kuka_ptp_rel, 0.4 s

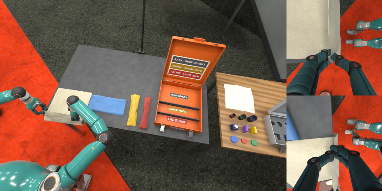R joints 116 67 -68 100 111 -92 -120, 498 -135 68, -16 19 -97, -99 -3 16, 0, tips 0 2 143, 12 -3 144, -12 3 146. L joints 111 64 -59 100 -73 95 -116, 495 121 66, -15 -19 -97, -99 2 15, 0, tips 0 -1 144, 12 -6 147, -12 -5 147. Torso joints 316. Base. Camera 225 -625 1124, 46 4 -89, 17 -98 5

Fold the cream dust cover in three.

R: PTP_REL {A1 0.40, A2 -5.17, A3 -0.91, A4 -11.85, A5 0.64, A6 -4.43, A7 -6.00}
R: GRIP(0.2)
L: PTP_REL {A1 1.01, A2 -4.50, A3 -1.21, A4 -10.52, A5 0.65, A6 3.81, A7 -5.94}
L: GRIP(0.6)
